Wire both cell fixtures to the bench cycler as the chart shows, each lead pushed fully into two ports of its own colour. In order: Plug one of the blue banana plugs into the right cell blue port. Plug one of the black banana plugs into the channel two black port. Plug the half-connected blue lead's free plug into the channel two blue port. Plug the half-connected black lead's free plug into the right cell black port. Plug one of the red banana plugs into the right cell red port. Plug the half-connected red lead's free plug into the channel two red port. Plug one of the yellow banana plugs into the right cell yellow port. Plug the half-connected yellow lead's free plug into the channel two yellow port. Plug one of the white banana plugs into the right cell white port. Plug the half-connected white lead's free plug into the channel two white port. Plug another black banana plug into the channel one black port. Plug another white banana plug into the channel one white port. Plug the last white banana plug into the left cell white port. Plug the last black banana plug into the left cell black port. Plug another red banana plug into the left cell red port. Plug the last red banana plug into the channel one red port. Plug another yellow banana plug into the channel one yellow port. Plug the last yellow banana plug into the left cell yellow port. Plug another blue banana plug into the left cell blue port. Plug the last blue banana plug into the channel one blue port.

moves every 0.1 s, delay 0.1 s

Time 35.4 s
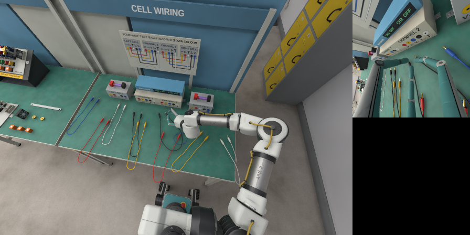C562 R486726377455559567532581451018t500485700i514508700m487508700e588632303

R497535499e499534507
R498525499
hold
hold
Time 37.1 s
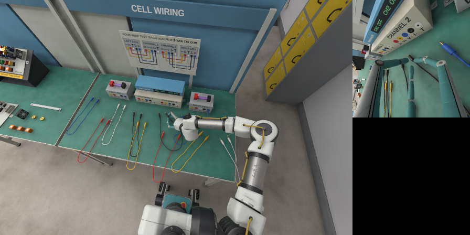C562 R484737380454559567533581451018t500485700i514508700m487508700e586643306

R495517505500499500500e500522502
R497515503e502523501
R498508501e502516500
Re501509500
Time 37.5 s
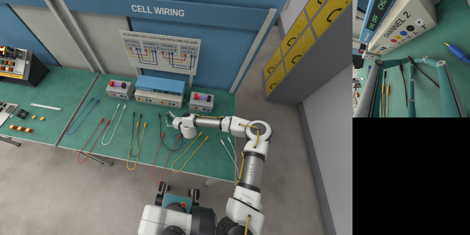C562 R482743383453559566534581452018t500485700i514508700m487508700e584648307

hold
Ri500503500m499503500
hold
Rt500503500i497502501m503501501
Rt500505500i496501501m504500501
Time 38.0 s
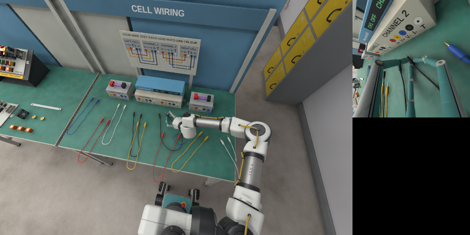C562 R482744383453559566534581452016t500485700i513505699m487505699e585650308

Ri496500501
Rt500504499i496500499m504500499
Rt500501500i498502500m501502500
Rm501502500
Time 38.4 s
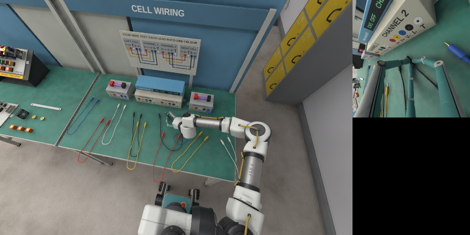C562 R482744383453559566534581452008t500490700i510503699m490503699e584650308

hold
Rm501502500
Ri498503500m502503500
hold
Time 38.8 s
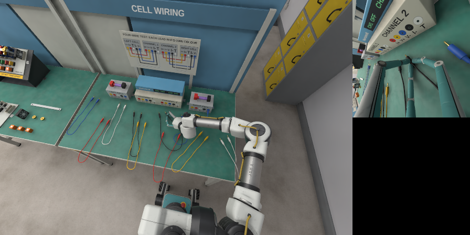C562 R482744383453559566534581452008t500490700i510504699m491504699e584650308

hold
R499500499i498503500
R499499499
R499498499i497504501m502503501
R499497499
R499494499i497503500m502503500
R499490499
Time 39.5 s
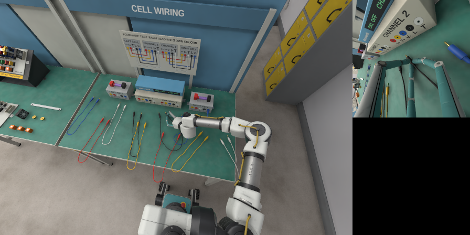C562 R482743383453559566534581452008t500490700i509506700m491506700e584650308

R499484499
R499480499i498499499m503499499
R499484499m503498499
Ri498498499
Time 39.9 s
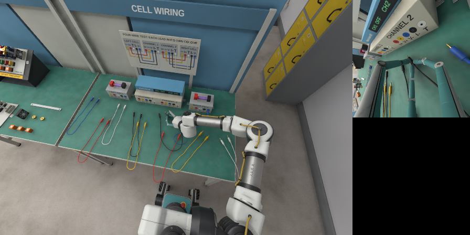C562 R482739383453559566534581452010t500490700i509508700m491508700e585647307

R499497499m503497498
Ri497498499
hold
Ri497498498m503499499
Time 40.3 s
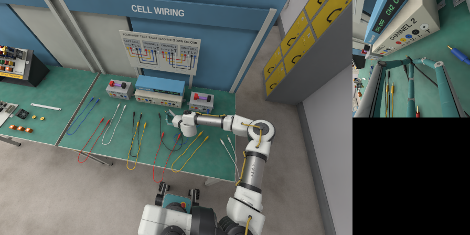C562 R482737383453559566534581452008t500490700i509506700m491505699e585645307

Rm503499499
R498493501t500503499i495497498m504498499e498492500
R497483503e494481500
R496476504501503500500m503498499
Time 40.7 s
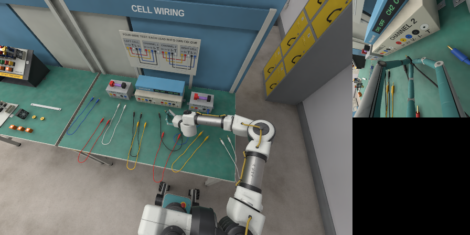C562 R482737383453559566534581452007t500491699i509505699m491505699e585644307

R496476503501509500500i496498499
R497483500501515500500m504499499
R498490499501519500500e487511507
R499495498501522500500e482513509
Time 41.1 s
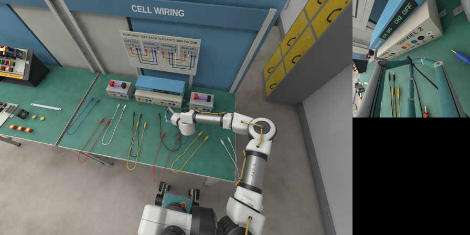C562 R481729385458558570529581450006t500492699i508504699m491504699e583640307

R500497498502523500500e478512510
R501497497502523500500
R501498497502523500500
R501498498502523500500i496499499
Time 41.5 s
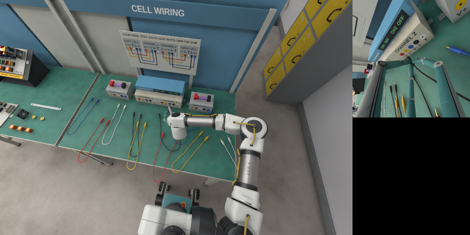C562 R483728385477557579516582445005t500492699i508504699m491504700e576644310

R500498498502524500500
R500499499502524499500e463510509
R500500500502524499500
R501504503501520499500
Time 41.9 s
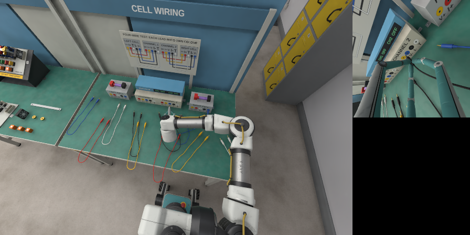C562 R485728385500556583500583444005t500492699i508504700m491504700e565649313

R501508506501513500500
R502513510
R503516513501502500500
R502515511
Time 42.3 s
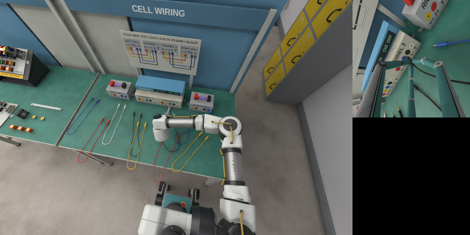C562 R487730387515555582490584446005t500492699i508504700m491504700e557653315

R501510507i495499499
hold
Ri495499498
Ri496498499
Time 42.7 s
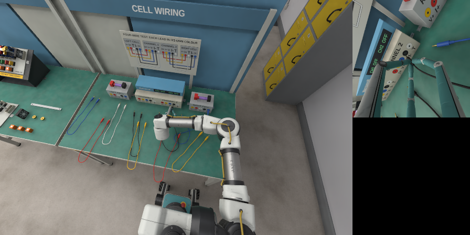C562 R488735390515554583490584447005t500492699i508504700m491504700e556656315

hold
R500499500501501500500
R501500500502504499500i496499498
R502500502503505499500m503499499
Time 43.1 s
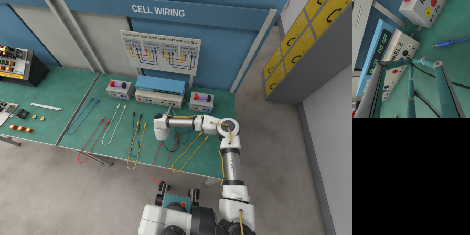C562 R488735390515554583490584447005t500492699i508504700m491504700e556656315

R501500503
R501499505
R501499506
R500499506
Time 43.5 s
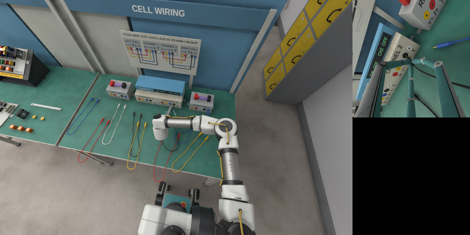C562 R490735392520552583488585449005t500492699i508504699m491504700e554657315

hold
hold
hold
hold
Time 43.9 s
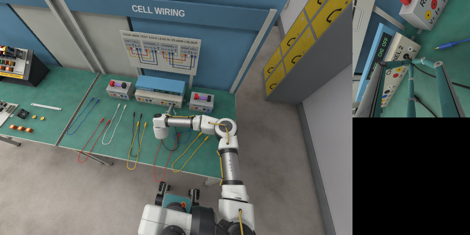C562 R490735393520552583488585449005t500493699i508504699m491505700e554657315

R501498504499499500500t500502499i494498498m506497498
R502497507499497500500t500506498i489495496m511494496
R503496510498496501500t500510496i484493493m515491493e509494500
R504496511498496501500t500503499i491496496m509494496
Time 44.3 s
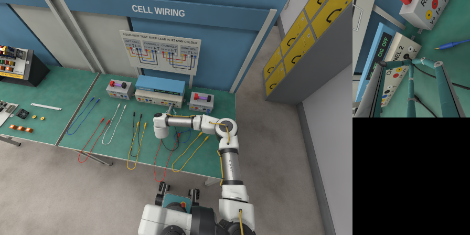C562 R490735394518553583489585448003t500494698i508504699m491505699e555657315

R504497511t500501500i491495497
R504496510
R503497510
R504498511
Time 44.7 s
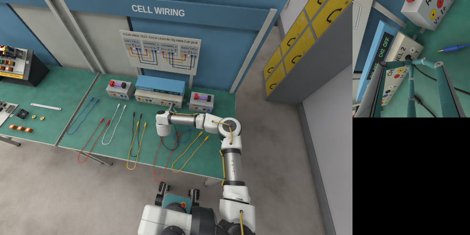C562 R490734396515555582490584446003t500496698i507506699m492505699e557654315

hold
R503499509
hold
Rm510493497
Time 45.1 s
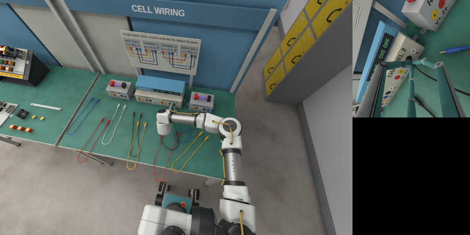C562 R491733397515555582490583446003t500496698i507506699m491506699e558655315

Ri491492497
Ri492493497
hold
Rm509494497
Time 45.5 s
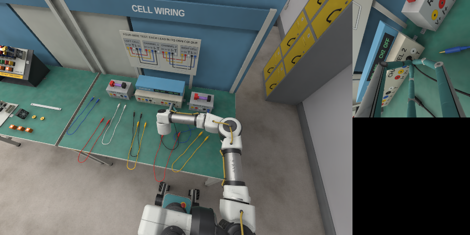C562 R491733397515555582490583446003t500496698i507506699m492506699e558655315

hold
Ri491492496m510493496
R502499505
R501500502
R500500499
R499501497m510494497
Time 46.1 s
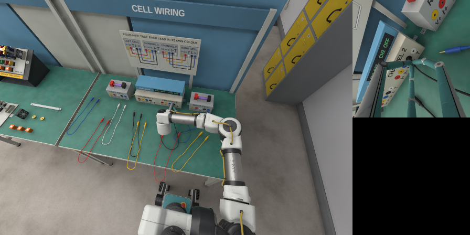C562 R491734397515555582490583446003t500496698i507506699m492506699e558655315

R498501496i491494497m510495497
Rm510497497
Ri491497497
Rt500503499
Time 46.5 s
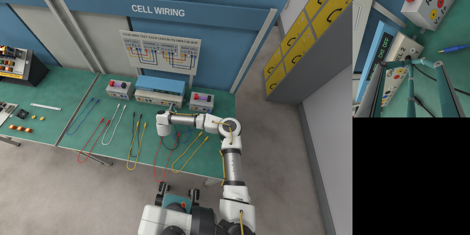C562 R490734396515555582490584446003t500494698i507503699m492504699e557655315

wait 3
R499499498t500502499i492498498m508499498
R499499497t500501500i497499499m503499499
R499496496t500499500i501500500m499500500
R498493495i501501500m499501500
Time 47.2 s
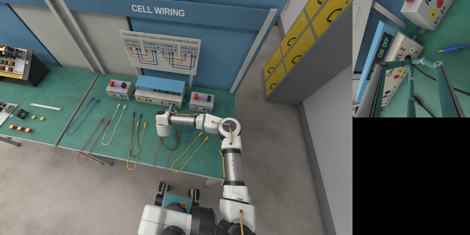C562 R490734395515554583490584447003t500494699i507503699m491503699e557655314

R498484490t500498500i502502500m498502500
R500477485500499499500t500494500i504503500m496503500
R507478481499493499500t500493500i505503500
R515484480499487499500t500494500m498502500
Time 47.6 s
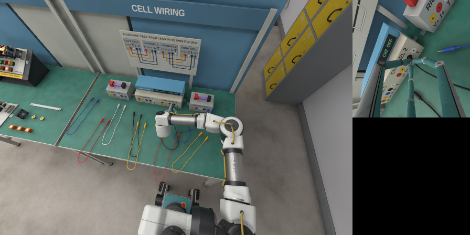C562 R490729392515554583490584446011t500489699i511505699m488506699e559652314

R523492480499481500500t500497501e555481486
R527496480499478500500i500501500
R529498480498477500500
R529498480498477500500
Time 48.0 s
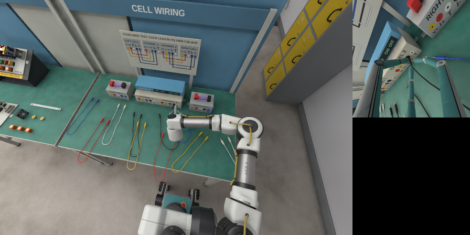C562 R496726386500555583501583445017t500485699i513507699m487507699e575646311

R529499480498477500500e561485468
R529499481498477500500
R528501481498476499500
R527503482498477499500
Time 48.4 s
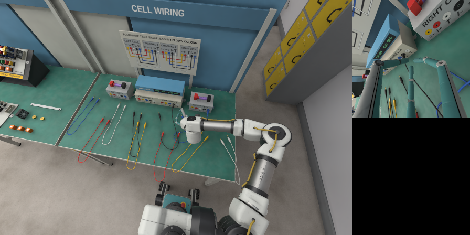C562 R505727379475557578518582446017t500485699i513508699m487507699e595641301

R524509483498481500500
R520515484498486500500e533510474
R516525486499491500500e528529480
R512530489e524539484
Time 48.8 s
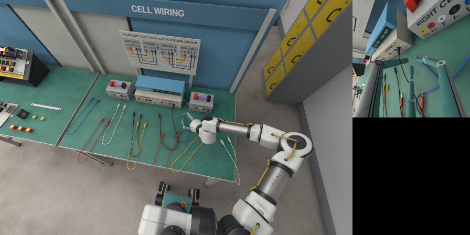C562 R512731374459559570530581449017t500485699i513508699m487507699e609639291

R507525493e514531491
Re507517495
hold
R499500499
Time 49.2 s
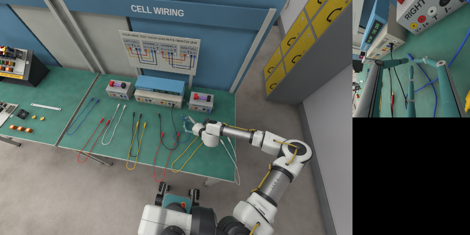C562 R514738371457559569531581450017t500485699i513508699m487507699e614649287

hold
R499500500
R495503506500501500500
R492507511
